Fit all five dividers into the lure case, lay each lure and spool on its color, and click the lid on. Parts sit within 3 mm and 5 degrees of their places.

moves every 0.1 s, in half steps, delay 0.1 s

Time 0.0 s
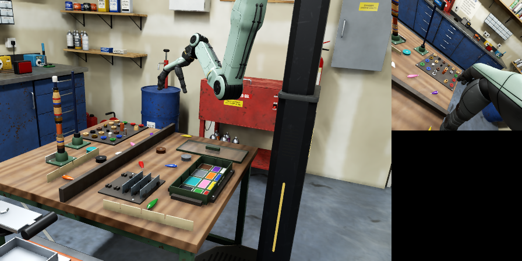C519 R473578639500600500407500537115t519487648i527625649m505626650r484626645e535559562

hold
Rm500498500
Ri497500500m500477498r500488501
Ri495500500m501448482r500451492
Ri493500499m502436455r502430465
Rm502454450r503441438
Rm502481465r503473445
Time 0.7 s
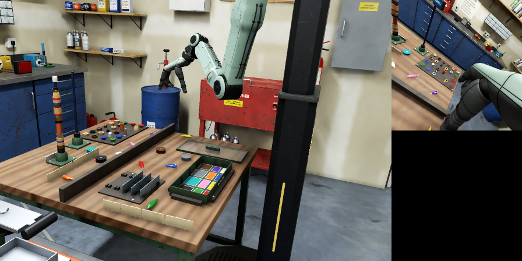C519 R473578639500600500407500537086t519487647i521622649m506562618r484562623e535559562

Rr501495471
Rm500498492r500500491
Ri500501500m500500494
R491490496502494499500t500503501i500497500m500500496r500500499
R477476488504488500500t500507501i500493500
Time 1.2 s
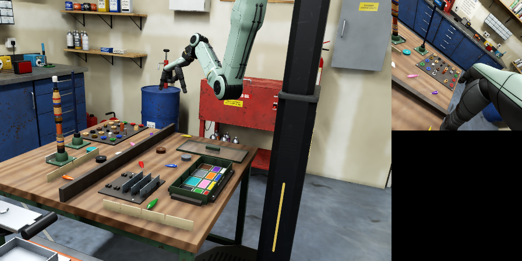C519 R473578639500600500407500536081t520487648i520621650m508552590r487548580e535559562

R465474461504480500500t500510501i500491500
R456484424505472501500t500511500i500491500
R458498395507468500500t500510500i500490500
R464508382507470500500t500510500i500490500
R466514378507472503500t500510500i500489500
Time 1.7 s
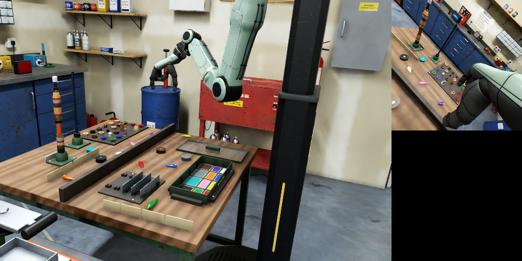C519 R462574621500600506401499514058t520502649i520606650m508553590r486548580e533560558

R469520379505472504500t500511500i500489500
R472522379502472503500t500511500i500489500
R473524378502474503500t500510500i500489500
R475526377505474504500t500510500i500489500
R475526377505474504500t500510500i501489500
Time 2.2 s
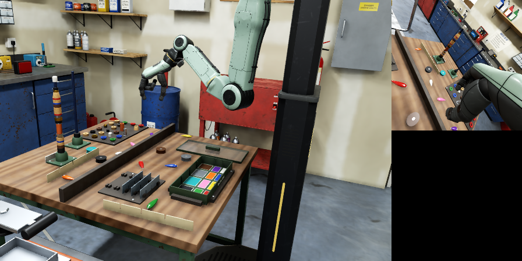C519 R454580588495599511401497488033t520518649i520588650m508552590r486548580e542562541

R476526379502476503500t500510500i501489500
R476528379500476504500t500510500i500495500
R478530378500476504500t500510500i500495500
R479530380501476506500t500504500i500499500
R481530379501474506500t501508498i502488497m500500498r500500499
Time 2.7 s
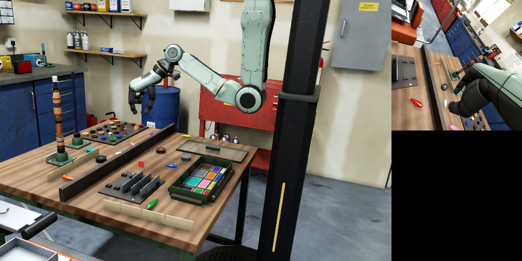C519 R447587555490599514406495466012t520534649i521577650m508552590r486548580e553562533

R482532378501474506500t500501500i500498500m500500501r500501500
R483534379500476504500t500503500i500500501m500500501r500500501
R486534380500476504500t499502501m500500501r500500501
R491536380501476506500t501512497i502488496m500500498r500500498
R495538379500474507500t500501500i500499500m500500499r500500499
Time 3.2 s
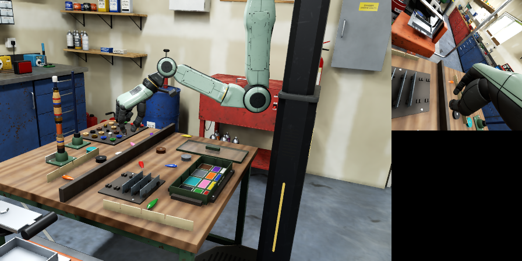C519 R442597519482597514418493443002t520541648i522571650m508552589r487548580e558562537

R499538379499474505500
R502540380499474505500m500500501r500500501
R509544383499474505500i499503500
R517548385499476505500
R528550387497476507500
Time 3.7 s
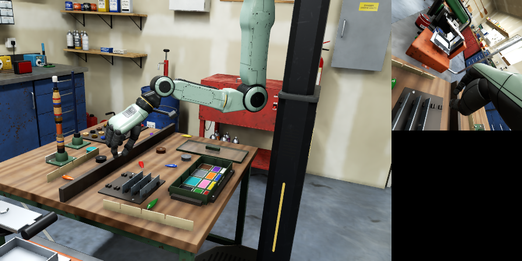C519 R443607489475596511433491426005t520539649i521573650m508552589r486549579e554562539

R538552393497474507500
R551556402498476504500
R563560411496478505500
R575560427496480505500
R582556446497484502500
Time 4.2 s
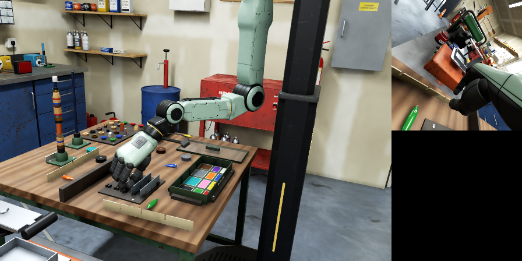C519 R456622462469595504451488414005t520539649i521573650m508552590r486549579e552562541

R572546464496488500500
R555536479496492500500
R533522489497496499500
R513508494
hold
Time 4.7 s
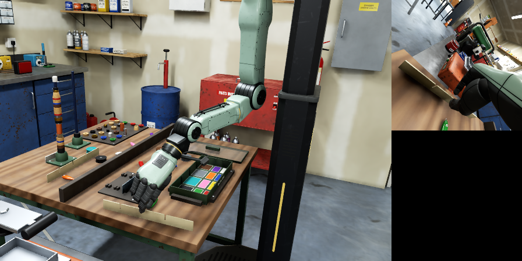C519 R470631454467594500458486410005t520539649i521573650m508552590r486549579e554562546

hold
hold
R500494500
R500480500e501482502
R501464502e500464500
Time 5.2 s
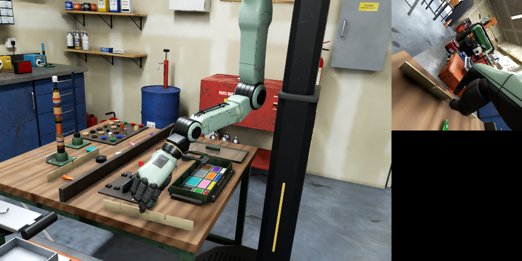C519 R471630454468595500458485410005t520539649i521573650m508552590r486549579e554562546

R500454500e500456500
R500454500e500458500
R500460500e500460500
R500474500e499462498
R500490500
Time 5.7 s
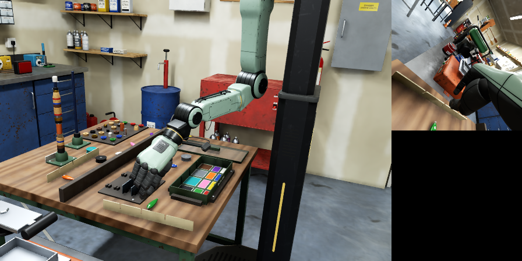C519 R471618454468595500458486410005t520539649i521573650m508552590r486549579e554549546

hold
hold
hold
hold
R500520500
R500542500500498500500
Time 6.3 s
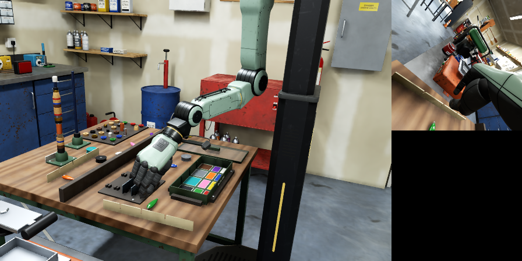C519 R471618454468595500458486410005t520539649i521573650m508552590r486549579e554549546

R498554501
R497556499
R500550500
R503538501
R502520499
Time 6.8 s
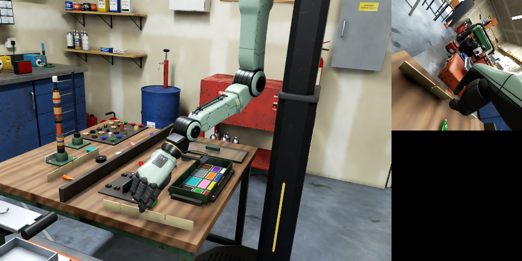C519 R470631454468595500459486410005t520539649i521573650m508552590r486549579e552549543

hold
hold
Rt500502500i500499500
Rt500505500i501496500
hold
Rt499505500i500496500
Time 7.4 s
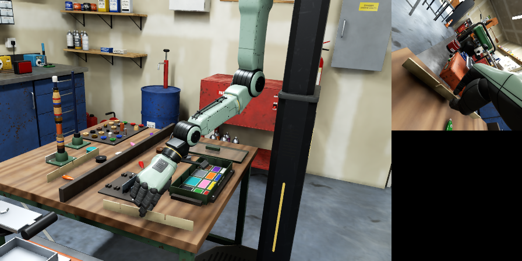C519 R471634454468595500459486410003t520541649i521572650m508552590r486549579e551549542

Rt499504500i500496500
Rt500504500i500496500
Rt500505500i500495500
Ri500495500
Rt500502499i500497499
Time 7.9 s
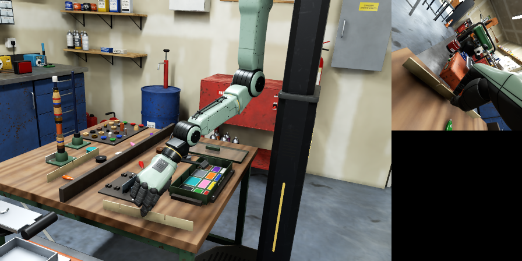C519 R470634454468595500459485410000t519547649i522566651m508552590r486549579e551549542

Rt501506497i501493497m500500497r500500498
Rt502510496i502490496m500499496r500500496
Ri502491496
Rt501510497m500500496r500500497
Ri501491497m500500496r500500497
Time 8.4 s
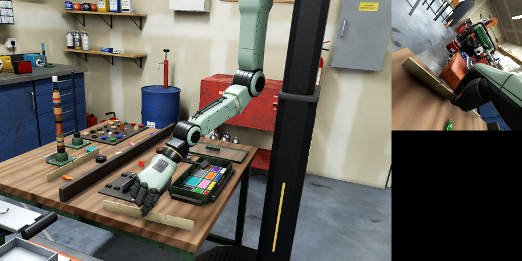C519 R471634454468595500459486410000t520548648i522564650m508552586r487549576e551549542

Rm500500496r500500497
Rm500500496r500501497
Ri502490496m500500496r500501497
R500496500
R501474502m500501497r500501497
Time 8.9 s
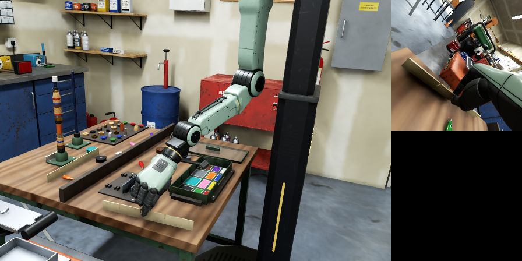C519 R470634454468595500459486410000t519548648i522565650m508552580r486550571e551549542

R503452505500502500500
R511438519500512500500
R522432533500522500500m500501499r500501498
R526444540500528500500
R529472544500532500500
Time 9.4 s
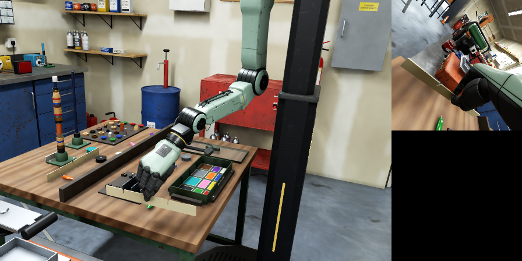C519 R474619459468595503449485415000t519548648i523565650m508554576r486551568e558548551

R529494544500534500500
R527500545503534501500
R529500548503536501500
R535502554500540500500
R537504557500542500500
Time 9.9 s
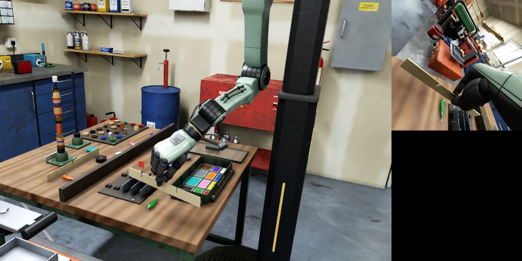C519 R481617471470595512427486433000t519548648i523565650m508554576r486551567e560546560

R541504564502548499500
R547504574502556499500
R551506584503560501500
R554506589503562501500
R554506589502564499500
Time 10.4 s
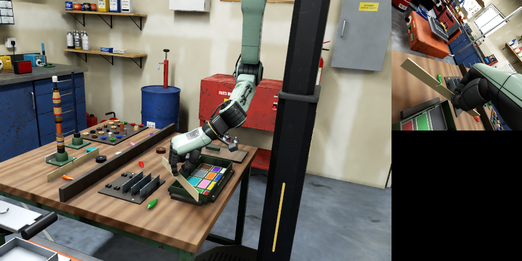C519 R493618490479595524404485475000t519548648i523565650m508554576r486551567e554544569

R555508591502566496500
R554508586504564495500t502510497
R550506579505558497500
R539510565503546498500
R527518545502532496500
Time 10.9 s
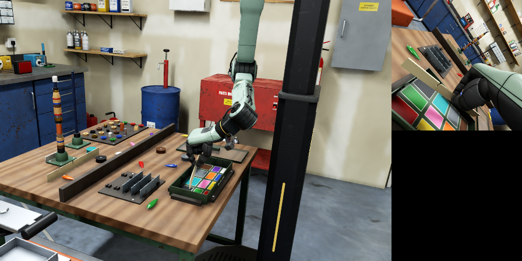C519 R508619514495595531406485532000t520549648i523565650m508554576r486551567e550543572

R517518525502518496500
hold
hold
hold
hold
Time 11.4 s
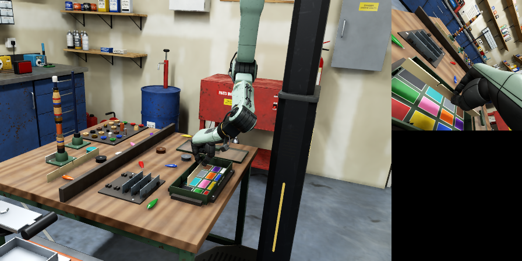C519 R512622520501595532412485546000t520549648i523565650m508554576r486551567e550543572

R503506501505506497500
R507512500508510498500
R504512500506506499500
R501512497
R498508497
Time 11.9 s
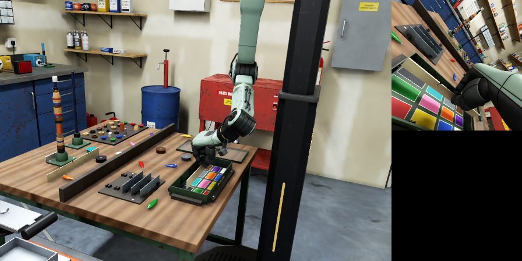C519 R513624521504593536414485549000t520549648i523565650m508554576r486551567e550544569

R498504497
R501504497497500499500
R502506499
R500508500497500502500
R499510503
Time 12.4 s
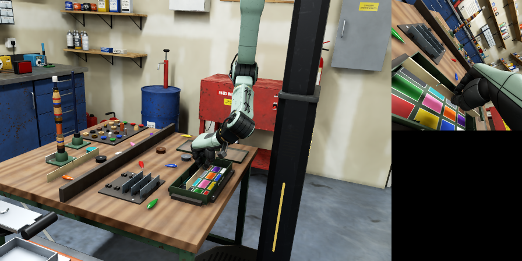C519 R513626520504594535414485549000t520549648i523565650m508554576r486551567e550544568

R500514504
R501518502
R500518500
R501518502
R500518500
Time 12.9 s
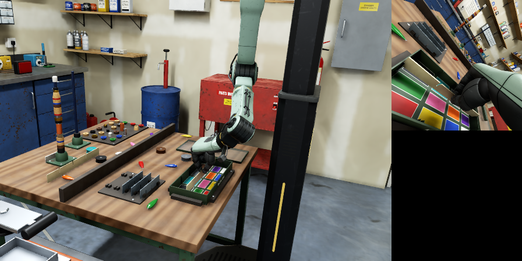C519 R513630520503594534414485549000t520549648i523565650m508554576r486551567e550545567

R500516500
R500510500
R500506500
hold
hold
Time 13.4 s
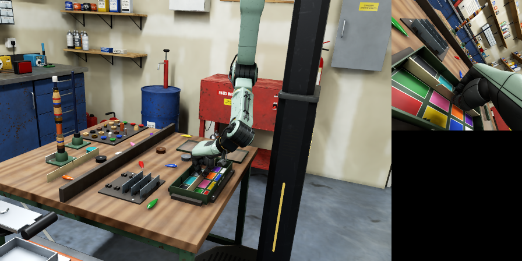C519 R513633520503594534414485549000t519549648i522565650m508554576r486551567e550545566

R500502500t502507498i501493498
R500500500t501502499i500497499
Rt500499500i500500499
R500498500i500501500
R500496500t500499500
R500496500i500501500
R500494500t500497500i500502500
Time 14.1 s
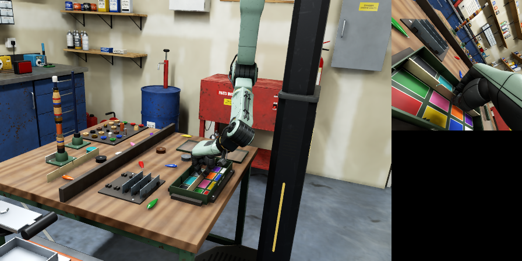C519 R513633520503594534414485549000t519547648i522567650m508554576r486551567e550545566

R500488500t500494500i499505500m500499503r500499504
R500472500m500498505r500499506
R494458501m500499509r500499507
R470464504498500501500r500499507
R443476511498500501500m500501505r500499506
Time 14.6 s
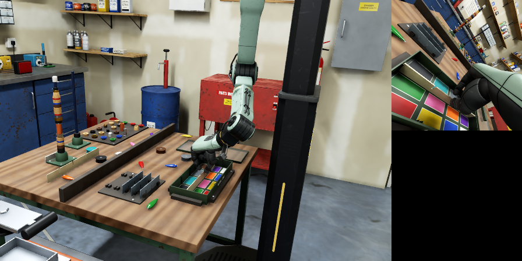C519 R513627520503594534414485549002t519541648i521572650m508552582r487550573e550544568

R431484514498498501500m500500503r500499504
R428490513m500500503r500499502
R430496512498498504500r500499501
R427498511t501499500m500500502
R424498513498498504500
